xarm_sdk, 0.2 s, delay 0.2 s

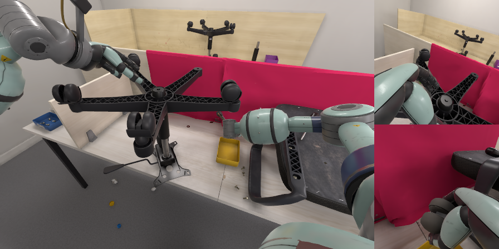R 580 -504 112, 52 -13 -84, -9 -99 10, 27, tips 15 30 122, 23 80 126, 6 64 123, -10 44 57. L 562 -80 487, 0 -72 -69, -100 -1 0, 72, tips 15 -3 124, 24 -90 125, 6 -90 125, -10 -40 66. Camera 128 -36 645, 71 -32 -63, -41 -91 1
right.set_servo_cartesian([579.6, -504.0, 112.1, 173.4, -32.0, -1.9])
right.set_gripper_position(239)
right.move_thumb(14.6, 30.1, 122.4)
right.move_index(23.4, 80.0, 125.6)
right.move_middle(5.6, 64.0, 123.3)
right.move_ring(-10.2, 43.8, 56.5)
left.set_servo_cartesian([562.2, -79.6, 486.9, 179.7, -46.4, -89.4])
left.set_gripper_position(636)
left.move_thumb(14.9, -3.2, 124.1)
left.move_index(24.0, -89.8, 125.3)
left.move_middle(6.1, -90.3, 125.2)
left.move_ring(-10.2, -40.3, 66.1)

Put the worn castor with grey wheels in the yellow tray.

right.set_servo_cartesian([561.6, -486.4, 79.4, 168.3, -29.4, -4.9])
right.set_gripper_position(106)
right.move_thumb(14.8, 65.0, 105.5)
right.move_index(22.5, 67.4, 124.4)
right.move_middle(5.7, 50.1, 117.8)
right.move_ring(-10.3, 43.2, 56.1)
left.set_servo_cartesian([562.2, -79.6, 486.8, 179.7, -46.4, -89.4])
left.set_gripper_position(640)
left.move_thumb(15.4, -2.8, 124.7)
left.move_index(24.0, -90.0, 125.2)
left.move_middle(6.2, -89.9, 125.2)
left.move_ring(-10.2, -40.2, 66.2)
